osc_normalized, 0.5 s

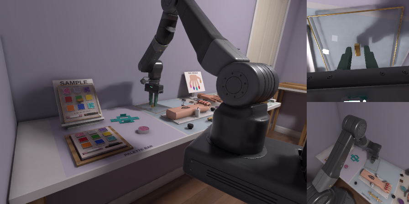R 567 -268 38, 0 0 -100, 100 -9 0, 26. Base. Camera 3 514 318, 56 -78 -27, -80 -59 5

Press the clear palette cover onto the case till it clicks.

[-0.001, 0.003, -0.047, 0.000, 0.000, 0.000, 0.52, 0.000, 0.000, 0.000]
